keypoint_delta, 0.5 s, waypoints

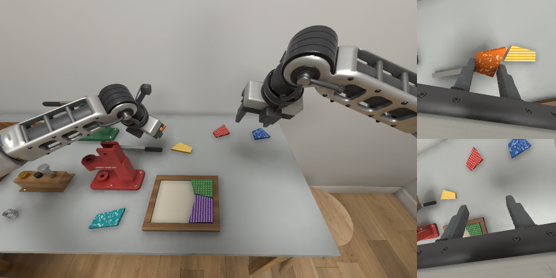R 117 263 336, -11 88 46, 98 16 -6, 66. L -189 371 410, 3 86 50, 89 21 -41, 38. Base. Head 3 45. Camera 483, 0 70 71, 100 0 0

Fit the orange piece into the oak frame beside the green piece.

R500500500 L555512457476522425543524465 B500500500
